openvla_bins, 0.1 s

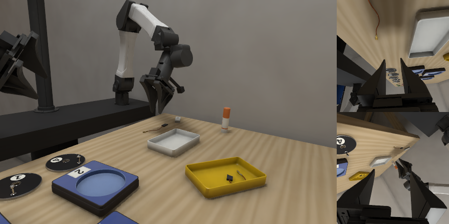R -337 -70 544, 67 43 61, -7 -77 63, 75. L -40 -7 731, -34 91 -24, 82 17 -54, 31. Camera 269, 5 -97 -25

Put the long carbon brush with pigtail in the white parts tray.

128 128 128 128 128 128 255 121 135 135 129 132 129 107
